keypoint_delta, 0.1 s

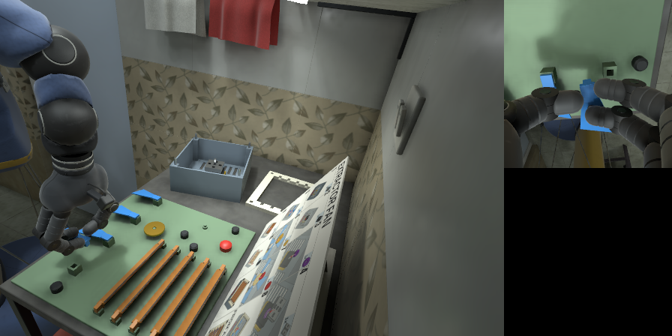R -301 445 422, -14 99 4, -50 -3 -86, 5, tips 0 -16 158, 15 15 161, -15 8 159. Base. Camera 521, 6 50 86, 99 -11 0

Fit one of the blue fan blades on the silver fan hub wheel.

R523489540497500492508501498t500504498i500495498m500500500 B500500500
